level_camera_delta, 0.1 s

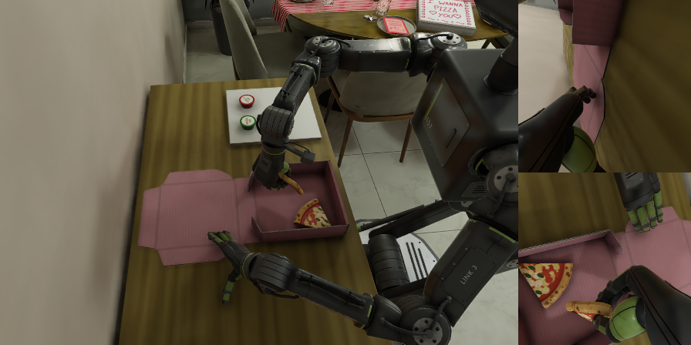R 75 783 598, 42 82 39, -60 57 -55, 5, tips 15 31 124, 23 51 125, 6 50 125, -10 41 61, -22 40 55. L -91 872 375, -65 74 -16, 16 -8 -98, 96, tips 15 36 106, 21 -130 106, 4 -130 109, -13 -131 105, -30 -123 85. Base. Camera 1683, 1 78 62, 100 -1 0

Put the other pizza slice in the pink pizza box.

R496528493499504500495t500504499i500499500m500498500r500499500l500500500 L500504499498500500500t500500501i505503502m500500500r500501500l499498497 B500500500
